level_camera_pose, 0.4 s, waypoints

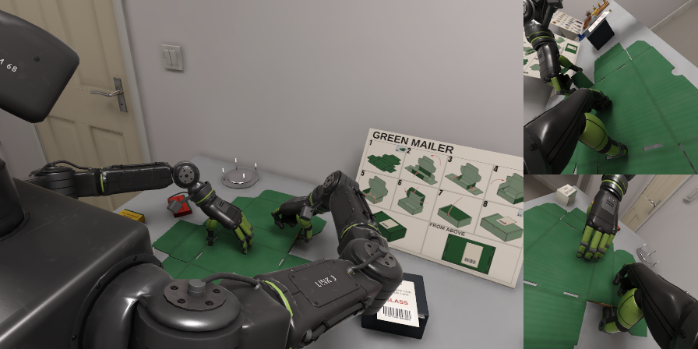R 69 628 767, -7 100 5, -75 -9 65, 29, tips 16 16 107, 16 77 108, 6 44 75, -10 40 66, -21 39 60. L -100 652 756, 1 100 1, -96 0 29, 84, tips 15 3 125, 21 -97 125, 4 -95 124, -12 -98 122, -28 -98 105. Base. Camera 1488, -1 50 87, 100 1 0
R517657442493600505425491565029t500500500i500500500m500500500r500500500l500500500 L475663439501600501404500529084t500500500i500500500m500500500r500500500l500500500 B500500500

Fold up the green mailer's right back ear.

R505663448503600496424505565028i499499500 L474668439495600501404495529096t502503499m495483501
